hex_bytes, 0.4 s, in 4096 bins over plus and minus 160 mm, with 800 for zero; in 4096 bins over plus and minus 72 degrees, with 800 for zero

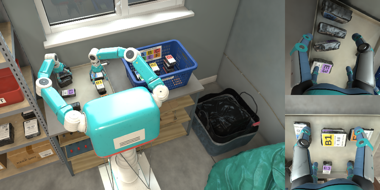R -336 1289 1340, 0 100 1, -40 1 -92, 126, tips 0 -73 123, 73 0 123, 0 73 123, -73 0 123. L -626 1304 1392, 8 95 29, 12 -30 95, 122, tips 0 68 123, 68 0 123, 0 -68 123, -68 0 123. Base. Camera 1447, 0 75 67, 100 0 0

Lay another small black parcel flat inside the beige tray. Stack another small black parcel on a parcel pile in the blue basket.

7FD80C8698008008000008008008008008008008008008008008008008068088098008008001C48007857F978C800801800873802877800801800800800
